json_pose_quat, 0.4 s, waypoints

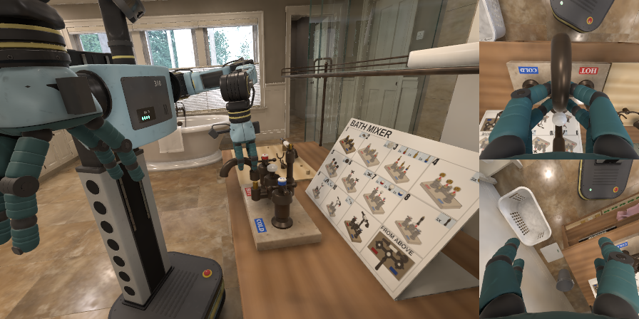R 345 -429 304, 0 0 -100, 0 100 0, 112, tips 19 -66 131, 19 66 131, -19 66 131, -19 -66 131. L 422 -22 174, 7 5 -100, -41 91 2, 0, tips 18 6 128, 19 -3 128, -19 -15 131, -19 15 131. Base. Camera 586 -578 416, -30 89 -36, 95 29 -7
{"right": {"position": [0.345, -0.429, 0.304], "rotation": [0.001, 0.001, -1.000, -0.001], "gripper": 0.112, "thumb": [0.019, -0.066, 0.131], "index": [0.019, 0.066, 0.131], "middle": [-0.019, 0.066, 0.131], "ring": [-0.019, -0.066, 0.131]}, "left": {"position": [0.422, -0.022, 0.174], "rotation": [0.037, -0.210, 0.977, 0.016], "gripper": 0.000, "thumb": [0.018, 0.006, 0.128], "index": [0.019, -0.003, 0.128], "middle": [-0.019, -0.015, 0.131], "ring": [-0.019, 0.015, 0.131]}, "base": [0.000, 0.000, 0.000]}

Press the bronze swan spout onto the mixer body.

{"right": {"position": [0.344, -0.429, 0.304]}, "left": {"position": [0.423, -0.021, 0.167], "rotation": [0.036, -0.210, 0.977, 0.016], "thumb": [0.018, -0.015, 0.115], "index": [0.019, 0.028, 0.101], "middle": [-0.019, 0.027, 0.100], "ring": [-0.019, -0.027, 0.099]}}
